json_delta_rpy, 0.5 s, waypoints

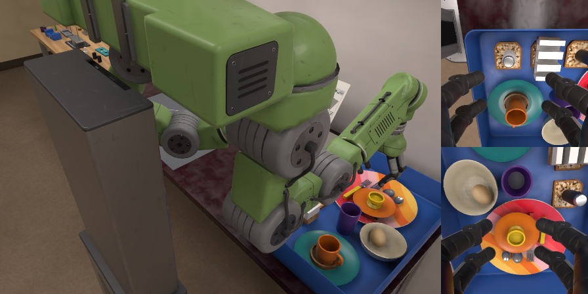R 536 -192 206, 2 0 -100, 4 100 0, 48, tips 19 -32 147, 18 32 146, -18 32 146, -18 -32 146. L 340 -54 205, 1 0 -100, 100 -3 1, 67, tips 19 42 146, 18 -41 146, -18 -41 146, -18 42 147. Base. Camera -239 -456 823, 51 62 -60, 77 -64 0

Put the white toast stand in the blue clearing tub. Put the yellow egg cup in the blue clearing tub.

{"right": {"position": {"x": -6.9, "y": -0.6, "z": 4.0}, "rotation": {"roll": 0.1, "pitch": 0.9, "yaw": 0.0}, "thumb": {"thumb_x": 0.0, "thumb_y": -0.1, "thumb_z": 0.0}, "index": {"index_x": 0.0, "index_y": 0.2, "index_z": -0.1}, "middle": {"middle_x": 0.0, "middle_y": 0.2, "middle_z": -0.1}, "ring": {"ring_x": 0.0, "ring_y": -0.1, "ring_z": -0.1}}, "left": {"position": {"x": -6.2, "y": -0.3, "z": 3.9}, "rotation": {"roll": 0.3, "pitch": 0.7, "yaw": 0.0}, "grip": 0.54, "thumb": {"thumb_x": 0.0, "thumb_y": 0.1, "thumb_z": 0.0}, "index": {"index_x": 0.0, "index_y": -0.1, "index_z": 0.0}, "middle": {"middle_x": 0.0, "middle_y": -0.1, "middle_z": 0.0}, "ring": {"ring_x": 0.0, "ring_y": 0.3, "ring_z": 0.0}}}
